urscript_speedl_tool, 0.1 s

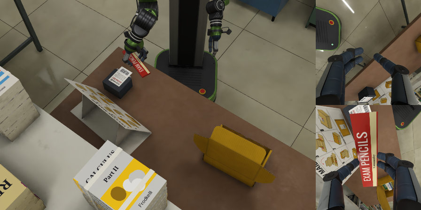R -143 1380 1089, 0 100 0, 83 0 56, 38, tips 0 -29 145, 12 27 146, -12 27 146. L 252 1580 1300, -4 94 -34, 8 -34 -94, 24, tips 0 21 145, 12 -20 147, -12 -20 146. Base. Camera 1730, -3 85 52, 100 3 0

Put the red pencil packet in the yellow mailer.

speedl(in_tool([0.000, 0.000, 0.000, 0.00, 0.00, 0.00]), a=5) # right
rq_move(207) # right
set_thumb([0.000, 0.000, 0.000]) # right
set_index([0.000, 0.000, 0.000]) # right
set_middle([0.000, 0.000, 0.000]) # right
speedl(in_tool([0.000, 0.000, 0.000, 0.00, 0.00, 0.00]), a=5) # left
rq_move(207) # left
set_thumb([0.000, 0.000, 0.000]) # left
set_index([0.000, 0.000, 0.000]) # left
set_middle([0.000, 0.000, 0.000]) # left
set_base([0.156, 0.288, -0.19])
